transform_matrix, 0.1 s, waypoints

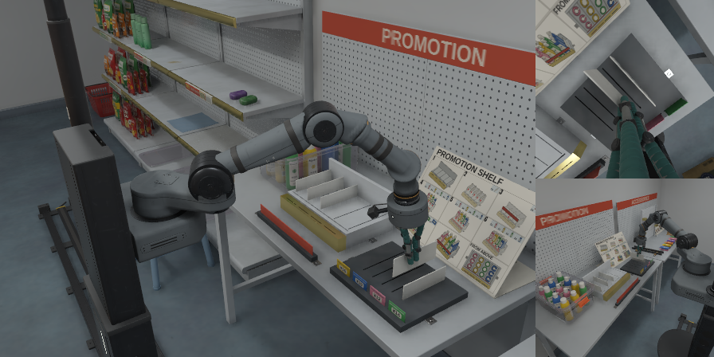R 629 -334 90, 18 -1 -98, -1 -100 0, 7. Base. Camera -263 -1160 944, 43 78 -45, 86 -51 -5
matrix: 0.984 -0.009 0.176 0.629 -0.008 -1.000 -0.006 -0.334 0.177 0.004 -0.984 0.090; gripper: 0.007
base: 0.000 0.000 0.000

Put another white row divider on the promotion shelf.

matrix: 0.985 0.003 0.170 0.635 0.003 -1.000 -0.001 -0.293 0.170 0.002 -0.985 0.112; gripper: 0.000
